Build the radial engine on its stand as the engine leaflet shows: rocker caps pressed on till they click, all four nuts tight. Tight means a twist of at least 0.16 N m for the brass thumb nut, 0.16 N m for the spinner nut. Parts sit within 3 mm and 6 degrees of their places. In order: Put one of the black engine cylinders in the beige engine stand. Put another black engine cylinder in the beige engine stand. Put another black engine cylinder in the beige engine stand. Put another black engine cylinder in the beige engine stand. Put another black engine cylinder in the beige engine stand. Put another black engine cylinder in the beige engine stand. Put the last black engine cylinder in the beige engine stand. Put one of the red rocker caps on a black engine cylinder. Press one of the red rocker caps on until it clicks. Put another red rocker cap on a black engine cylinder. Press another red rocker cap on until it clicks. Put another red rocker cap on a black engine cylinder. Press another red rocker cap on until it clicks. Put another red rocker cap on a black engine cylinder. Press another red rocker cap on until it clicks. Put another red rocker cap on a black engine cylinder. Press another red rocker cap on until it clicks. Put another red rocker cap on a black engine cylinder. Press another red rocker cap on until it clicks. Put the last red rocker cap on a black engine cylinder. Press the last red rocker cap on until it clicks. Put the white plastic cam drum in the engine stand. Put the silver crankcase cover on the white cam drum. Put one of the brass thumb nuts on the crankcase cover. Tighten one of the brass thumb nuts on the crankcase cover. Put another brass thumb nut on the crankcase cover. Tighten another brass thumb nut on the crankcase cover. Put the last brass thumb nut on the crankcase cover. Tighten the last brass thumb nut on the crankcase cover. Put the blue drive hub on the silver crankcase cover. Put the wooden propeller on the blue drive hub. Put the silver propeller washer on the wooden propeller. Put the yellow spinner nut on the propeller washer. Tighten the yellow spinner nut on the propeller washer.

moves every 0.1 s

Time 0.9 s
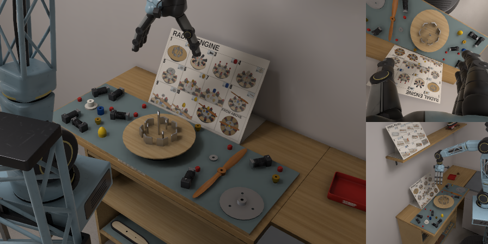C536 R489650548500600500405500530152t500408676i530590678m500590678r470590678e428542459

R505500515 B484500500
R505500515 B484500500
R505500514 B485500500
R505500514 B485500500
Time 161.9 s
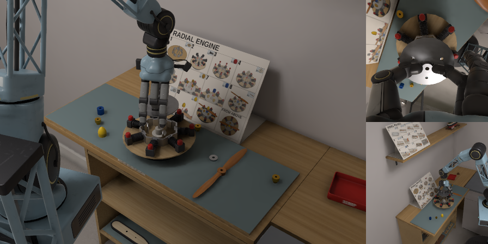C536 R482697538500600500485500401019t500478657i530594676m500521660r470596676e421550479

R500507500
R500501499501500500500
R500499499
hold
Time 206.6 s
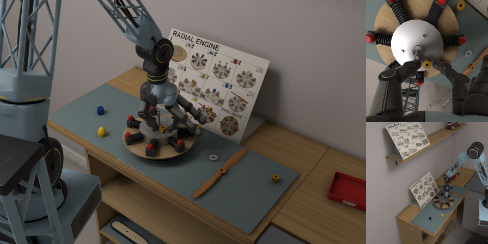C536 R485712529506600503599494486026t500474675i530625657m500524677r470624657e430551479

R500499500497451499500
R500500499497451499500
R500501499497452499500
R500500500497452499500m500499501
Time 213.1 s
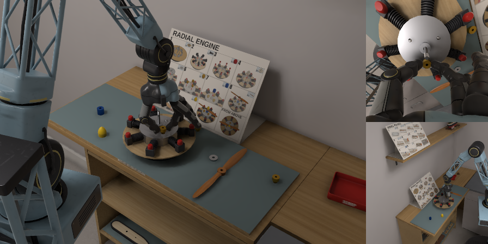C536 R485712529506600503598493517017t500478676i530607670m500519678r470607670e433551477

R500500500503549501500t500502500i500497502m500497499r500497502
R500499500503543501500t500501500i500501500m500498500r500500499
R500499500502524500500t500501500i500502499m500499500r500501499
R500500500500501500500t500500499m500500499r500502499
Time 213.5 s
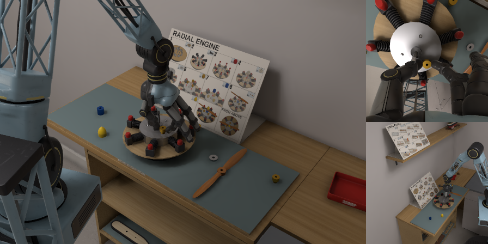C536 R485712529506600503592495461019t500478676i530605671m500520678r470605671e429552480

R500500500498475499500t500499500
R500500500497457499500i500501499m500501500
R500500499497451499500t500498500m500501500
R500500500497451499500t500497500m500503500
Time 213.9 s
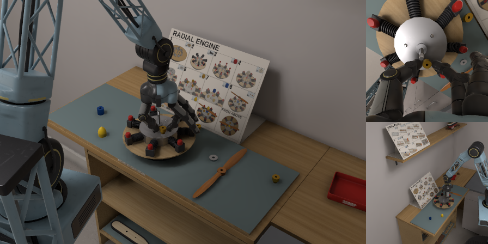C536 R485712529506600503599493511022t500476676i530606671m500521678r470606671e432551477

R500500500497451499500t500497500
R500500500497451499500t500498500i500502499r500502499
R500500500497452499500t500501500i500519487r500518486
R500500500497452499500t500506498i500516489m500492498r500516488
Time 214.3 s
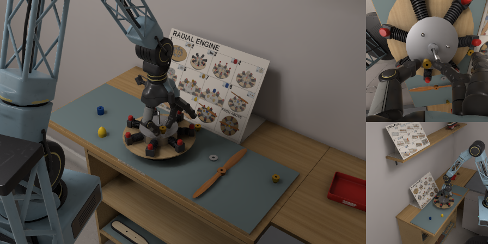C536 R485712529506600503567494574026t500474676i530611667m500523678r470611668e437551474

R500499500497456499500t500502500i500514489m500499500r500514489
R501499499498474499500t500501500i500505496m500499500
R500500500500497500500t500507498i500498502m500489497r500498502
R500500500502523501500t500515495i500493506m500479492r500493506
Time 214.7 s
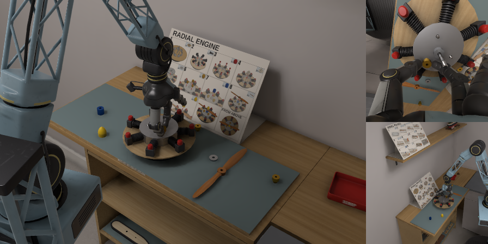C536 R485712529506600503533495594019t500477675i530624658m500520677r470624657e440550472

R500500500503541501500t500515494i500492507m500478491r500493506
R500500500503548501500t500513496i500492506m500482493r500492506
R500500500503549501500t500510497i500492506m500485495r500492506
R500500500503549501500t500509497i500492506m500487495r500492506
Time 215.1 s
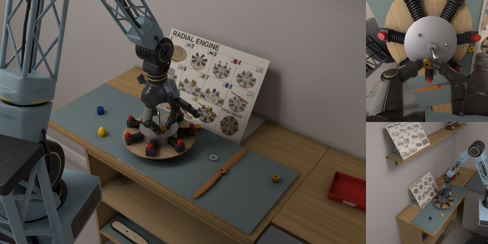C536 R485712529506600503584493554016t500479675i530614666m500518677r470614665e436551475

R500500500503549501500t500507498i500492505m500489496r500492505
R500500500503549501500t500505498i500495503m500492497r500492505
R500500500503549501500t500505499m500493498r500493504
R500500500503545501500t500504499i500496502m500494498r500493504
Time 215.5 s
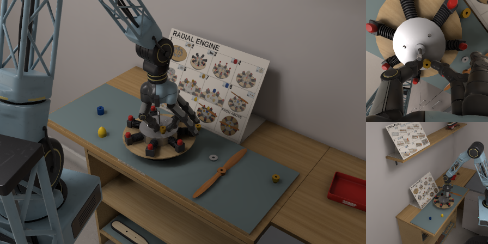C536 R485712529506600503599494485017t500479675i530606671m500519677r470605672e430551479

R500500500502528501500m500495498r500495502
R500500500501510500500t500504499
Rt500503499m500496499
Rr500503499
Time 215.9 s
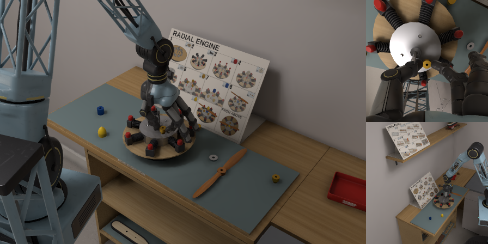C536 R485712529506600503592495460018t500478676i530603673m500519677r470600674e428552480

Rt500502499m500497499r500502499
Rt500501500m500499500r500499500
R500500500500496500500t500499500m500500499
R500500500499479499500m500501500
R500500500497461499500t500499500
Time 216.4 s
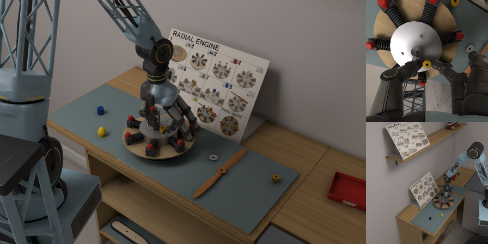C536 R485712529506600503596495472020t500477676i530603673m500520677r470600674e429551479

R500500500496452499500t500499500m500501500
R500500500497451499500t500498500m500502500
R500500500497452499500t500498500
R500500499497452499500
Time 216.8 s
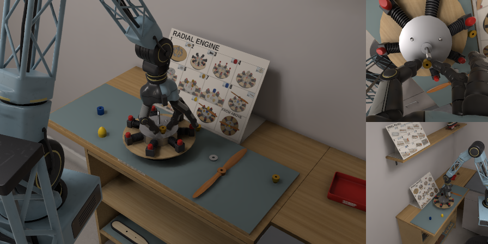C536 R485712529507600503591493542023t500476676i530603673m500522678r470600673e434551476

R500500500497452499500t500504500i500522484m500497501r500525483
R500500500497452499500t500505500
R501499500497459499500t500505500m500496500
R501500500499477500500t500502499m500496498
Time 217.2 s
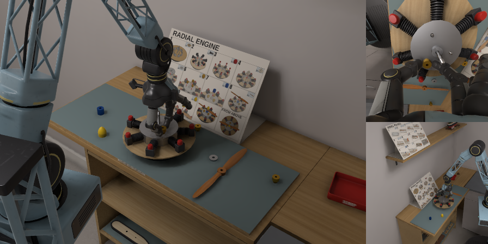C536 R485712529507600503544495590020t500478676i530623659m500521679r470623658e439550473

R500500500500493500500t500511496i500497502m500483493r500497503
Rt500519491i500493506m500471486r500494505
Rt500523490i500492506m500466483r500492506
Ri500492506r500492506
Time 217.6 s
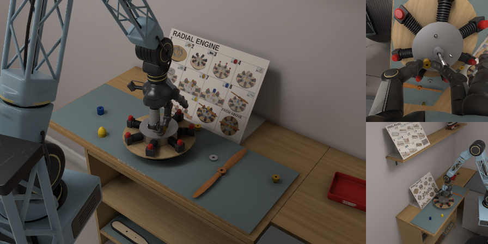C536 R485712529506600503538495592015t500480675i530618662m500518677r470618662e439550472

Rt500522490i500492506r500492506
Ri500492505r500492505
Ri500492505r500492505
R500498500i500492505r500492505
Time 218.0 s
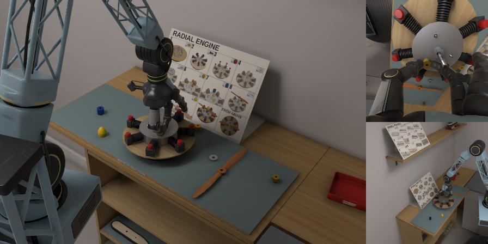C536 R485712529506600503538495592015t500480675i530608669m500518677r470609668e439550472

Ri500492505r500492505
Ri500492505r500492504
Ri500493504r500492504
Ri500495502r500493503
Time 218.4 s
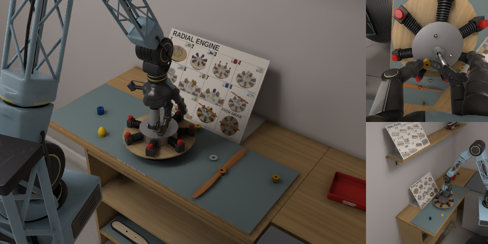C536 R485712529506600503538495592015t500480675i530599675m500518677r470599674e439550472

R500498500500502500500
R500498500501516501500
R500498500502535501500i500499501r500499501
R500498500503546501500
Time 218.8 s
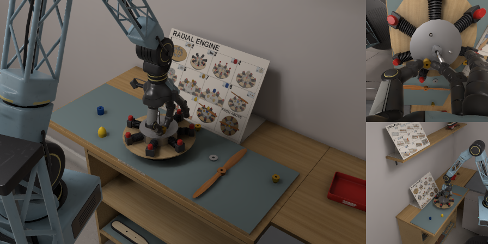C536 R485712529506600503560494580015t500480675i530596676m500518677r470595676e438551473

R500498500503548501500
R500498500503548501500
R500498500503548501500
R500498500503549501500
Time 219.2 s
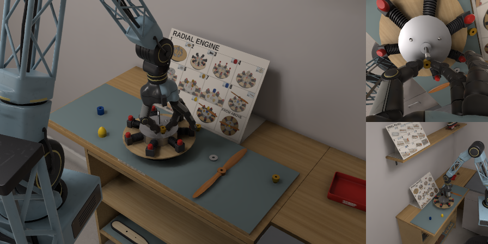C536 R485712529506600503598493521015t500480675i530595677m500518677r470595676e433551477

R500498500503550501500
R500498500503539501500
R500498500502519500500
R500498500500505500500
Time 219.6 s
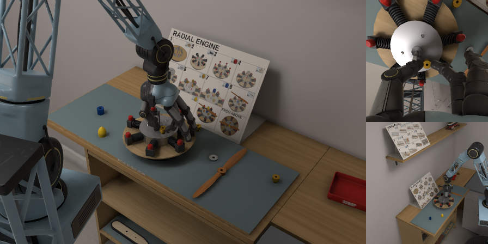C536 R485712529506600503595495468015t500480675i530595677m500518677r470595676e429552480

hold
hold
Rt500511496m500482493
R500498500500500500500t500501500m500499500
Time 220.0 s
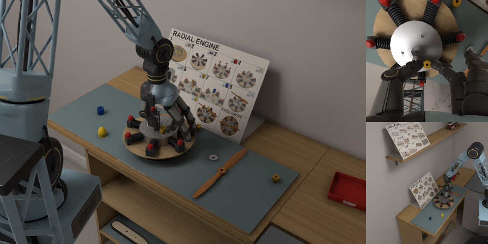C536 R485712529506600503595495469016t500479675i530595677m500519678r470595676e429552480

R500498500500499500500t500499500m500501500
hold
R500499500500499500500t500500499m500500499
R500500500500495500500t500499499m500500499
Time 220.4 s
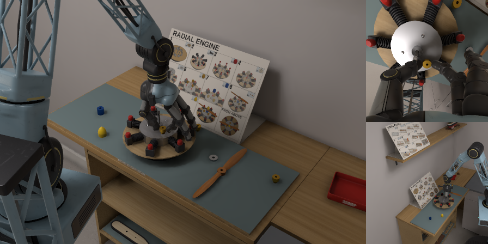C536 R485712529506600503595495471020t500477676i530595677m500521678r470595676e429551480

R500500499499480499500t500498499m500502499
R500500499498464499500t500497500
R500500499497455499500t500498500
R500500500497452499500i500514492m500501501r500515492
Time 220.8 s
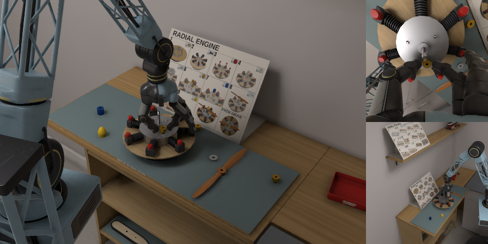C536 R485712529506600503597493523024t500475675i530595677m500522677r470595676e432551477

R500500500497451499500i500521487m500501501r500517491
R500500500497452499500t500499501i500527481m500501501r500527482
R500500500497452499500t500503501m500497501
R500500500497453499500m500495500
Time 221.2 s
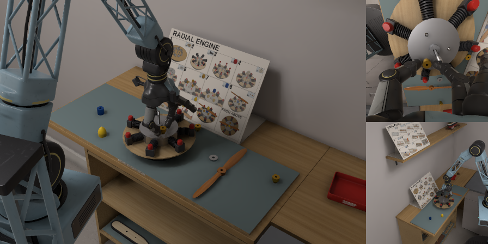C536 R485712529506600503557494582023t500476676i530622658m500522678r470622659e437550473

R500499500498466499500t500505500i500504497m500495500
Rt500505500m500499500
R500500500t500506498i500498502m500490497r500499501
R500500500500500500500t500514494i500493506m500477490r500494505
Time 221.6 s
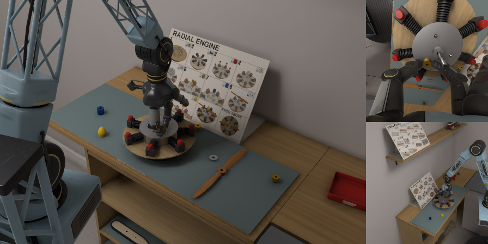C536 R485712529506600503538495592018t500478676i530624658m500520678r470624658e439550472

Rt500522489i500493506m500465482r500493506
Rt500522490i500492506m500465482r500492506
R500499500500501500500t500523490i500492506m500465482r500492506
R500499500501515500500i500492506r500492506
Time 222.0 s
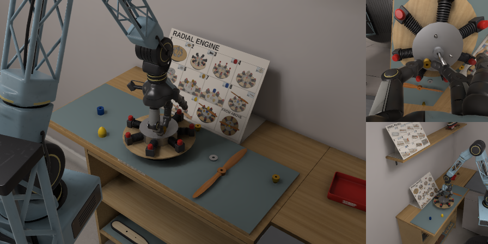C536 R485712529506600503538495592016t500480675i530615664m500519678r470615665e439550472

R500499500502534501500i500492505r500492505
R500499500503546501500i500492505r500492505
R500499500503549502500i500492505r500492505
R500499500502538501500i500492505r500492505
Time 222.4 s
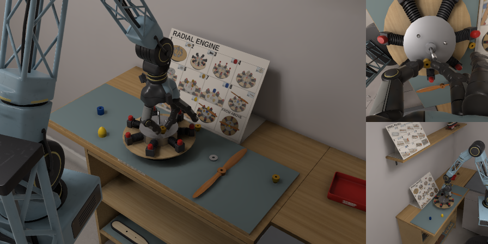C536 R485712529506600503587493549015t500480675i530605672m500518678r470604672e436551475

R500499500501519500500i500492505r500492504
hold
hold
R500500500501520501500i500499500r500496501
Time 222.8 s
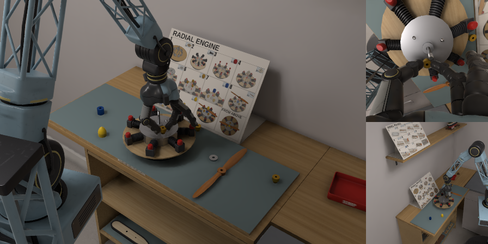C536 R485712529506600503592493539015t500480675i530598676m500518678r470597675e434551476

R500500500503540501500
R500499500503549501500
R500499500503549501500t500522490i500498501
R500500500502533501500
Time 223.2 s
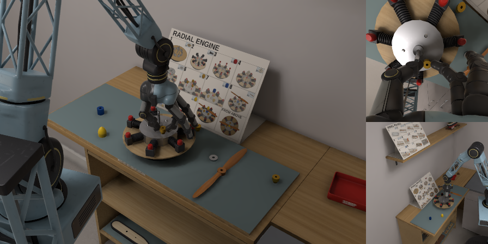C536 R485712530506600503596495473015t500480675i530597676m500518678r470594676e430551479

R500500499501514500500
hold
hold
R499499496t500517493m500472487
Rt500507498m500489496
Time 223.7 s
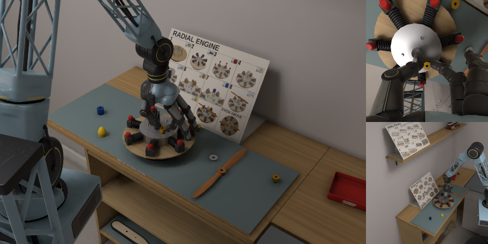C536 R486712530507600503594495467014t500480675i530596676m500518678r470594676e429551480

Rt500499500m500500501
R499499497m500501500
Rt500500499
Rt500500499m500500499
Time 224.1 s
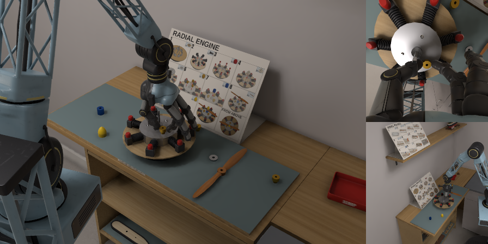C536 R486712530507600503594495467020t500478676i530596676m500521679r470594676e429551479

R499498498t500498499i500504498m500502499r500504498
R500495499t500494500i500511494m500506499r500512495
R501487499500498500500t500493500i500517490m500507499r500520489
R505479498499496500500t500495500i500516490m500504500
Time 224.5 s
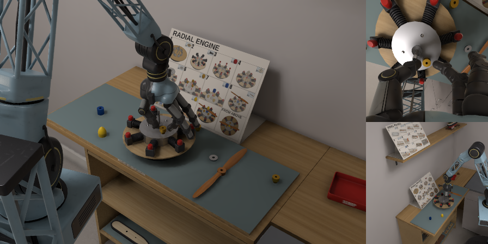C536 R486709529507600503595495468029t500473675i530605671m500525677r470605671e428550477

R518473492499487500500i500516489r500516489
R531474487499477500500t500500501i500512490r500512491
R539485484499471500500i500508493r500509493
R540497484499470500500i500504497
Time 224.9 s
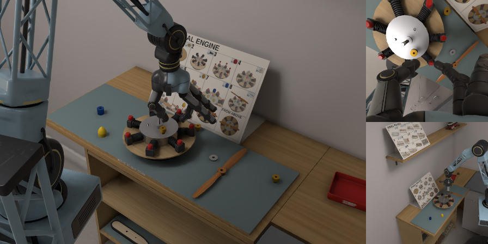C536 R497699525506600504600494497033t500471676i530620661m500527678r470622659e431548469

R540504484499470500500i500503497r500502498
R541506483499469500500i500505496r500501499
R541506483499469499500
R541507483499469498500
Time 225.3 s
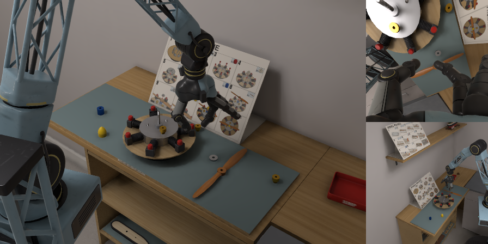C536 R514702518504600505591494541032t500471676i530624657m500527678r470624657e443550470

R543506483499468498500
R544507481499467498500
R544507482499467499500
R543507482500468499500
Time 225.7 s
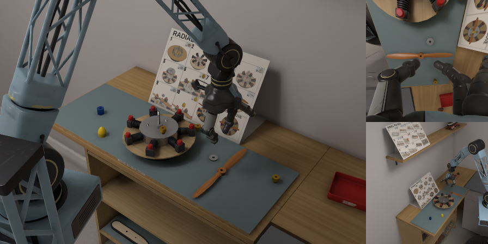C536 R532704511504600505561494579032t500471676i530625657m500527678r470625657e457554468

R544507482500467499500
R546507480500465500500
R547508480500464500500
R549509480501464500500
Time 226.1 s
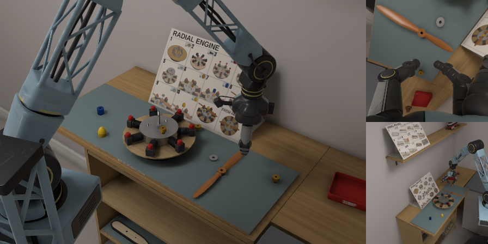C536 R551708503500600506515494599032t500471676i530625657m500527678r470625657e473561463

R549511480501464500500
R545517482501466500500
R538524485500471499500
R524526490500482499500
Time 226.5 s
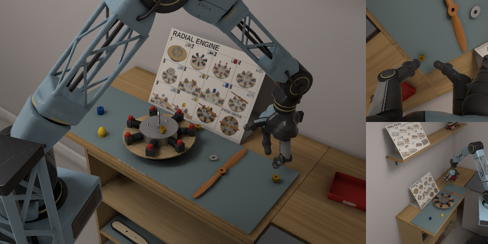C536 R570715495497600506466493594032t500471676i530625657m500527678r470625657e491571457

R510522496500492499500
R502513499
hold
hold
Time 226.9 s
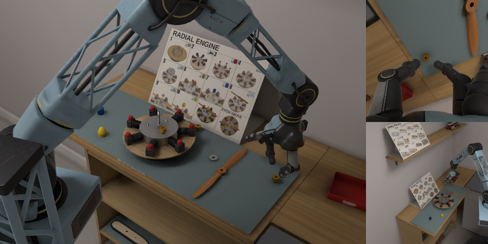C536 R573721494497600506459493591032t500471676i530625657m500527678r470625657e496575456

hold
R500511500
R500522500t500503500
R500526500t500506500m500496501
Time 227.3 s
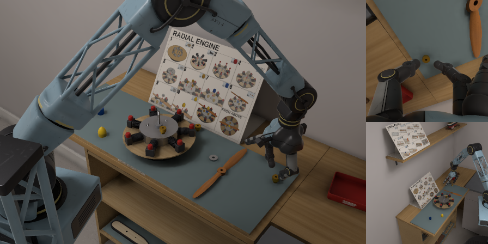C536 R573725494497600506460493591032t500472676i530625657m500527678r470625657e498577457

R501521500
R499512500t500506500m500495500
R500504500t500506500m500494500
Rt500506500m500494500
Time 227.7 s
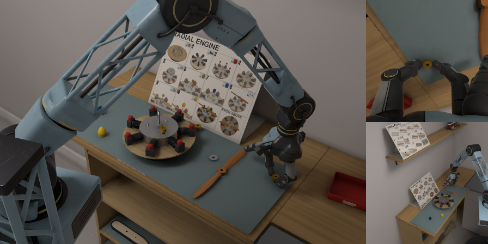C536 R573731494497600506460493591021t500478676i530625657m500522678r470625657e501580458

R499500500500499500500t500502499m500497499
Rt500506497i500496503m500490496r500496503
Rt500510495i500493506m500484493r500493506
R500500500t500512495i500493506m500482493r500493506
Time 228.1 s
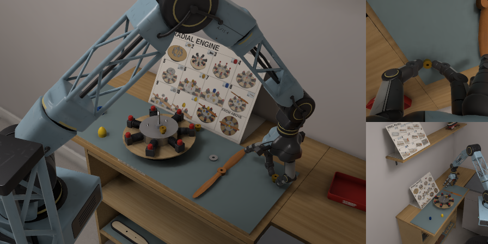C536 R573731494497600506459493591018t500480676i530621660m500521678r470621660e501580458

Rt500512496i500492506m500482493r500492506
R500499500i500492506r500492506
R500496500i500492506r500492506
R500492500i500492505r500492505
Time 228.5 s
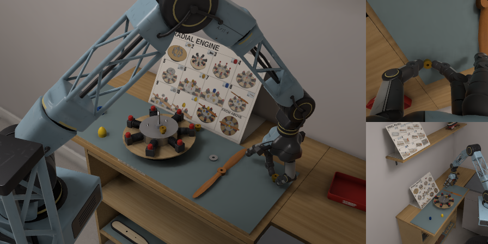C536 R573731494497600506459493591017t500480676i530612667m500520678r470612667e500580458

R500485500i500492505r500492505
R500479500i500492504r500492505
R500478500i500492504r500492504
R500482500i500493504
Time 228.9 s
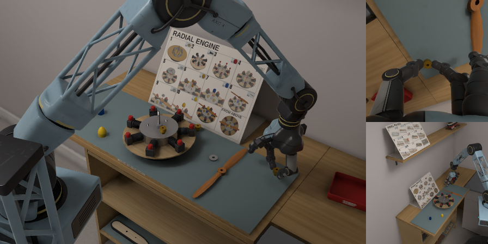C536 R573723494497600506459493591017t500480676i530602673m500520678r470602673e497576456

R500489500i500493503r500496502
Rr500496502
hold
hold
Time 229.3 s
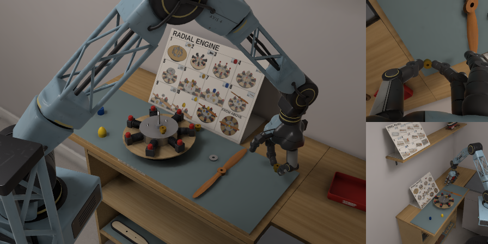C536 R573721494497600506459493591017t500480676i530595676m500520678r470596676e496575456

hold
hold
R500501500
hold
hold
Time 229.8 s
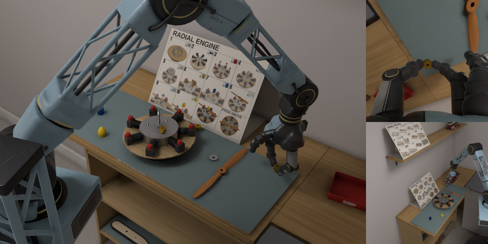C536 R573721494497600506459493591017t500480676i530595676m500520678r470596676e496575456

hold
R486493507500499500500
R471487514500498500500
R456480520500497500500
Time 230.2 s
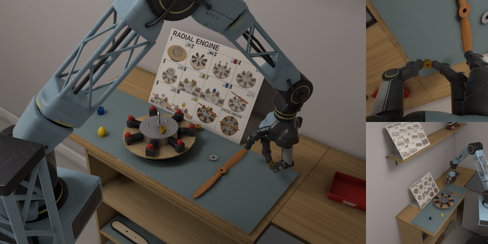C536 R568719497497600506458493590017t500480676i530595676m500520678r470596676e492572457

R448477523500496500500
R445476525500496500500
R443475526500495500500
R443475526500495501500
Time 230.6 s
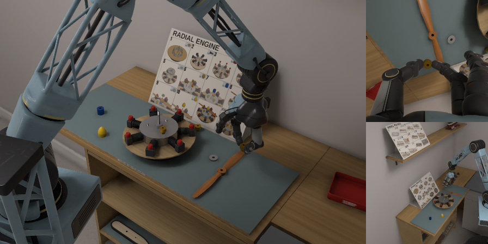C536 R545709507498600506452493587017t500480676i530595676m500520678r470596676e475560458

R444475525500496501500
R444476526500496501500
R443476526500495501500
R443475526500495501500
